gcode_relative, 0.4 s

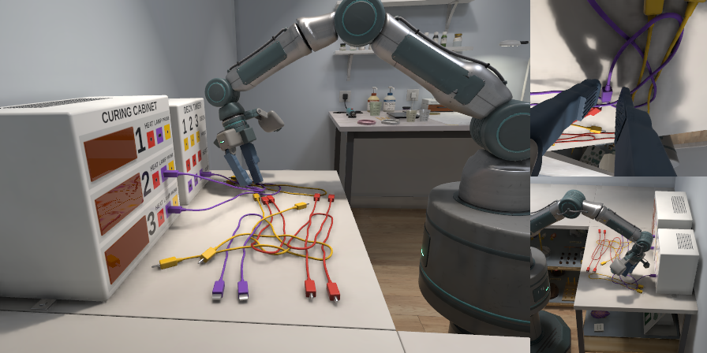R 598 149 38, -38 2 -92, -27 -96 10, 26. Base. Camera 164 904 314, 45 -84 -30, -88 -47 -3

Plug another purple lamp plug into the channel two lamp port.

G91 G1 X-10.5 Y4.8 Z-12.7 A1.0 B0.1 C-1.4 S21.9
